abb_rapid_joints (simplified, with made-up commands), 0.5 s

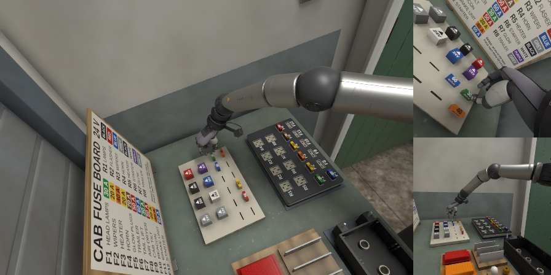R joints 102 40 -28 47 -107 46 88, 516 -551 68, 0 0 -100, 100 3 0, 9, tips 12 24 104, 13 55 105, 5 36 62, -8 33 55. Torso joints 826. Base. Camera 562 -59 737, -7 -64 -77, -93 33 -19
MoveAbsJ [101.7,40.3,-28.2,47.3,-107.3,45.6,87.6], v10, fine, tool0;
g_MoveTo 9.1;
Set_thumb [12.5,23.9,104.2];
Set_index [12.7,54.9,105.4];
Set_middle [5.4,36.4,62.5];
Set_ring [-8.2,33.4,55.1];
Set_torso [825.5];
Set_base [0.0,0.0,0.0];

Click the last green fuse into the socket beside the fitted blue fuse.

MoveAbsJ [101.2,40.4,-28.1,46.7,-107.3,45.7,88.1], v10, fine, tool0;
g_MoveTo 9.0;
Set_index [12.5,54.1,105.4];
Set_middle [5.2,36.8,62.4];
Set_ring [-8.2,33.4,55.2];
Set_base [-1.4,1.1,0.0];
